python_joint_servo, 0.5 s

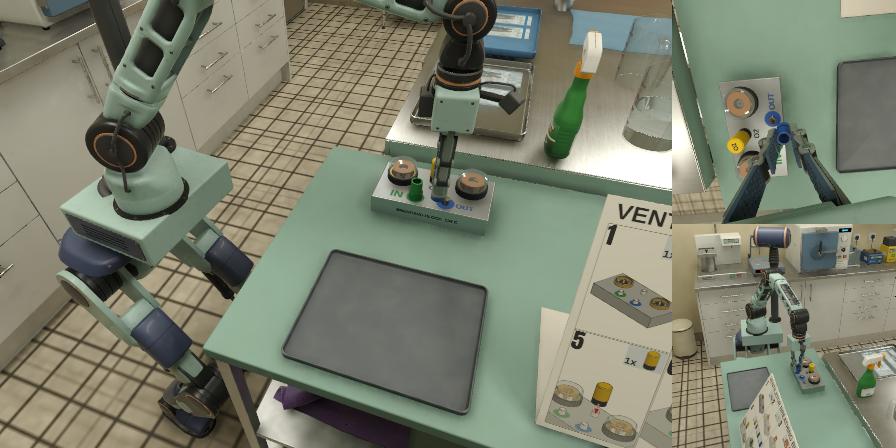R joints -23 32 -10 73 5 75 -3, 571 160 966, 0 -1 -100, 28 -96 1, 20. Torso joints 241. Base. Camera 691 -461 1452, -34 64 -69, 90 44 -3
arm.servo_j([-0.398, 0.556, -0.170, 1.282, 0.086, 1.312, -0.048])
arm.gripper.move(0.020)
torso.move(0.241)
base.move(0.000, 0.000, 0.000)

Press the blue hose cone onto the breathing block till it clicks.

arm.servo_j([-0.415, 0.601, -0.156, 1.217, 0.088, 1.327, -0.038])
arm.gripper.move(0.000)
